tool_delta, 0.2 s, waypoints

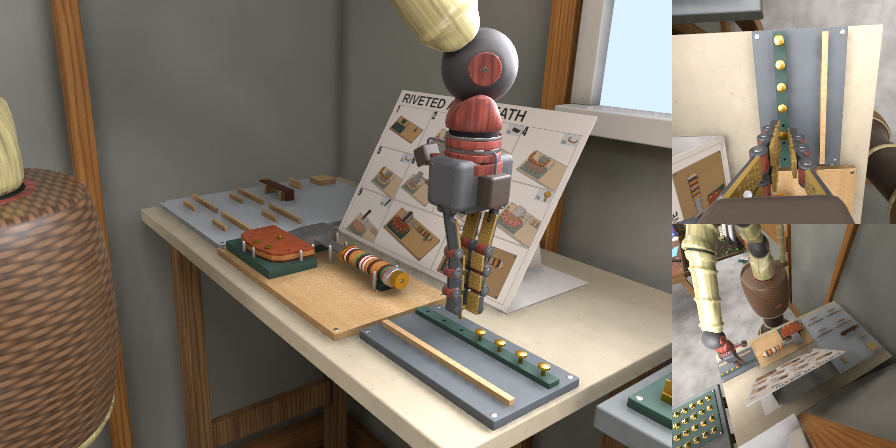R 157 319 676, 0 100 0, -83 0 -56, 10. Base. Camera 371, 0 32 95, 100 0 0

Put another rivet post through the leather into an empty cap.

R474506471500500500497
